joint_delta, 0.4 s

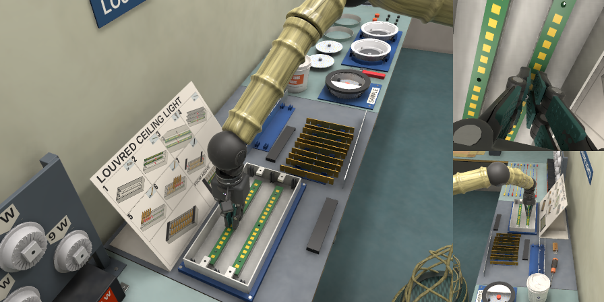R joints 106 0 51 81 -63 -57 -20, 767 173 36, 0 0 -100, 100 -6 0, 7. Torso joints 605. Camera 515 742 812, 31 -69 -66, -94 -34 -8

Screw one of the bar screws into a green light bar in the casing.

R537466429490587549970493
